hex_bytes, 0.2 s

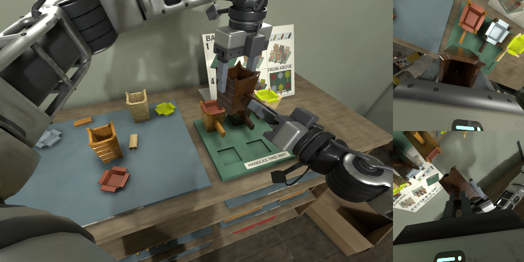R 136 246 325, -51 1 86, -78 -43 -46, 13. L 94 225 394, 0 100 -1, 86 1 50, 71. Base. Head 26 45. Camera 1338, 0 71 71, 100 0 0

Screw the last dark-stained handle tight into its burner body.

7FD8028028007F7DB9FFF800800800800800800723800800800800800
